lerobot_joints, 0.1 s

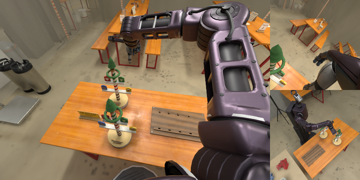R joints 114 34 -120 87 74 -68 86, 614 -185 453, 0 3 -100, 88 -48 -2, 60, tips 13 3 104, 20 76 105, 5 76 105, -8 34 56, -18 33 50. Torso joints 779. Base. Head -20 50. Camera 124 -29 796, 60 -22 -77, -34 -94 0
{"j1.pos": 113.7, "j2.pos": 34.2, "j3.pos": -119.7, "j4.pos": 86.9, "j5.pos": 73.7, "j6.pos": -67.9, "j7.pos": 85.8, "grip.pos": 75, "thumb_x.pos": 12.5, "thumb_y.pos": 2.8, "thumb_z.pos": 104.5, "index_x.pos": 20.3, "index_y.pos": 75.8, "index_z.pos": 105.3, "middle_x.pos": 5.1, "middle_y.pos": 75.9, "middle_z.pos": 105.0, "ring_x.pos": -8.4, "ring_y.pos": 33.6, "ring_z.pos": 55.9, "little_x.pos": -17.6, "little_y.pos": 33.2, "little_z.pos": 50.0, "t1.pos": 779.2, "forward.pos": 0.0, "left.pos": 0.0, "turn_left.pos": 0.0, "pan.pos": -19.9, "tilt.pos": 50.0}

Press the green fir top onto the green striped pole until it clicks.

{"j1.pos": 113.6, "j2.pos": 34.3, "j3.pos": -119.7, "j4.pos": 86.9, "j5.pos": 73.7, "j6.pos": -68.0, "j7.pos": 85.8, "grip.pos": 75, "thumb_x.pos": 12.2, "thumb_y.pos": 2.4, "thumb_z.pos": 104.5, "index_x.pos": 20.3, "index_y.pos": 75.8, "index_z.pos": 105.3, "middle_x.pos": 5.0, "middle_y.pos": 75.9, "middle_z.pos": 105.0, "ring_x.pos": -8.5, "ring_y.pos": 33.6, "ring_z.pos": 55.6, "little_x.pos": -17.4, "little_y.pos": 33.2, "little_z.pos": 50.1, "t1.pos": 779.2, "forward.pos": 0.1, "left.pos": 0.0, "turn_left.pos": 0.0, "pan.pos": -20.0, "tilt.pos": 50.0}
